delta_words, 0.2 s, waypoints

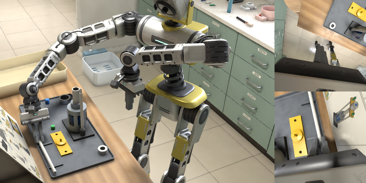R -359 1040 1237, 22 86 -46, -89 -1 -46, 10. L 5 829 1195, 1 100 -1, -62 1 78, 0. Camera 1909, 2 54 84, 100 -4 0

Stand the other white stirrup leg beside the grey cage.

R right 3 up 5 away 1 tipaway 2 cw 1 tipright 1 close 10 L left 1
